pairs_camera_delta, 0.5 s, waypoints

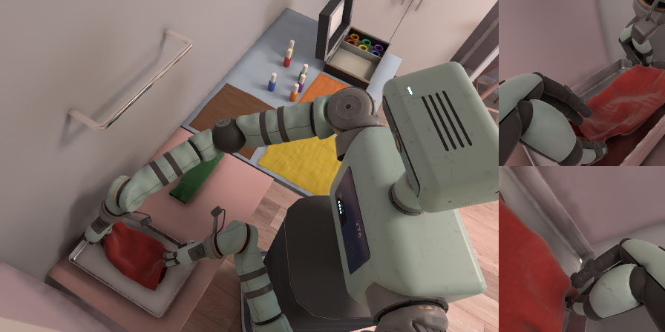R -411 195 924, -36 36 86, -64 58 -51, 0, tips 12 30 105, 21 42 105, 2 38 105. L -200 228 902, -60 16 78, 70 -37 61, 30, tips 12 -18 104, 18 -60 106, 3 -61 105. Base. Camera 969, 11 -50 -86

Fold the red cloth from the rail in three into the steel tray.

R: position x=-11 y=+9 z=-7 rotation rx=-1.1 ry=-5.6 rz=+5.5 thumb thumb_x=+2 thumb_y=+18 thumb_z=-7 index index_x=-4 index_y=-10 index_z=-5 middle middle_x=+2 middle_y=-5 middle_z=-3 | L: position x=+0 y=+0 z=+1 rotation rx=+0.3 ry=+0.5 rz=-0.5 grip=+1 thumb thumb_x=+0 thumb_y=+0 thumb_z=+0 index index_x=+0 index_y=+1 index_z=-1 middle middle_x=+0 middle_y=+0 middle_z=+0 | base forward=+0 left=+0 turn_left=+0.0
